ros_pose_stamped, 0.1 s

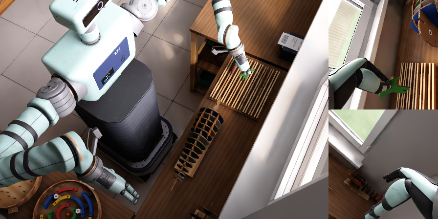R 430 -332 1279, 0 0 -100, 100 0 0, 81, tips 13 -10 103, 18 89 104, 3 90 105. L 478 351 946, 18 25 -95, -88 47 -4, 0, tips 13 -31 105, 14 -44 106, 5 -36 59. Base. Camera 649 -350 2091, -28 30 -91, 81 58 -7
right_pose: {position: {x: 0.4301, y: -0.3317, z: 1.2792}, orientation: {x: 0.707, y: 0.707, z: 0.000, w: 0.001}}
right_gripper: {position: 0.0806}
right_thumb: {thumb_x: 0.0126, thumb_y: -0.0103, thumb_z: 0.1033}
right_index: {index_x: 0.0178, index_y: 0.0890, index_z: 0.1043}
right_middle: {middle_x: 0.0034, middle_y: 0.0896, middle_z: 0.1053}
left_pose: {position: {x: 0.4781, y: 0.3513, z: 0.9458}, orientation: {x: -0.511, y: 0.845, z: 0.063, w: 0.144}}
left_gripper: {position: 0.0000}
left_thumb: {thumb_x: 0.0128, thumb_y: -0.0314, thumb_z: 0.1048}
left_index: {index_x: 0.0142, index_y: -0.0442, index_z: 0.1058}
left_middle: {middle_x: 0.0055, middle_y: -0.0364, middle_z: 0.0593}
base: {forward: 0.0000, left: 0.0000, turn_left: 0.000}

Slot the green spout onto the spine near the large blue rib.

right_pose: {position: {x: 0.4301, y: -0.3317, z: 1.2792}, orientation: {x: 0.707, y: 0.707, z: -0.001, w: 0.001}}
left_pose: {position: {x: 0.4717, y: 0.3261, z: 0.9563}, orientation: {x: -0.444, y: 0.883, z: 0.048, w: 0.146}}
left_thumb: {thumb_x: 0.0137, thumb_y: -0.0362, thumb_z: 0.1036}
left_index: {index_x: 0.0141, index_y: -0.0403, index_z: 0.1038}
left_middle: {middle_x: 0.0057, middle_y: -0.0363, middle_z: 0.0600}
base: {forward: 0.0001, left: -0.0001, turn_left: 0.000}
